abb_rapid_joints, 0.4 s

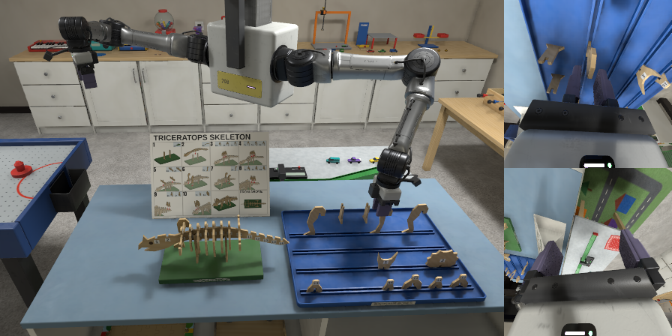R joints 106 68 -90 107 -79 103 -116, 463 -388 420, 0 0 -100, -40 -91 0, 94. L joints 69 112 -110 111 83 -51 -53, 180 623 114, 0 0 -100, 80 60 0, 24. Torso joints 449. Base. Camera 1126 765 813, -70 -47 -53, -56 83 0
T_ROB_R: MoveAbsJ [106.3,68.1,-89.6,107.3,-79.4,102.8,-115.7], vmax, fine, tool0;
T_ROB_R: g_MoveTo 94.0;
T_ROB_L: MoveAbsJ [68.6,111.7,-109.6,110.8,83.0,-50.6,-53.0], vmax, fine, tool0;
T_ROB_L: g_MoveTo 23.5;
Set_torso [449.0];
Set_base [0.0,0.0,0.0];

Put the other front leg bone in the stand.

T_ROB_L: MoveAbsJ [68.3,110.9,-110.5,110.1,82.7,-49.2,-52.6], vmax, fine, tool0;
T_ROB_L: g_MoveTo 24.1;
Set_base [0.0,-0.1,0.0];
